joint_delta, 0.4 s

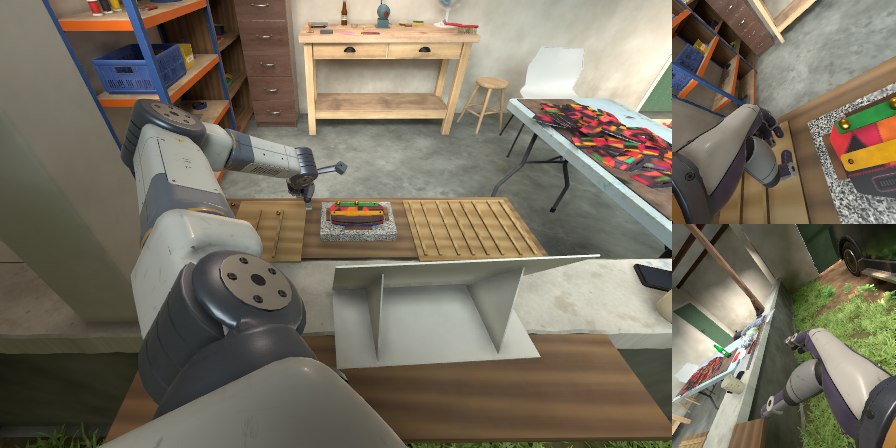R joints -8 33 24 139 -141 58 -92, 496 -314 282, 69 66 -30, 69 -72 -1, 96, tips 15 -12 123, 21 106 124, 4 106 125, -13 107 122, -28 104 102. L joints 52 97 -85 80 56 -44 83, 353 769 51, 0 0 -100, -30 -96 0, 11, tips 18 -29 106, 17 -66 108, 6 -43 74, -10 -40 66, -21 -39 60. Torso joints 637. Base. Head 62 41. Camera 89 74 618, 35 67 -66, 89 -46 0

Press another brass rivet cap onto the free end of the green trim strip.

R500500500500499500500500 L485551381442622731324501t500500500i500500500m500500500r500500500l500500500 B500500500
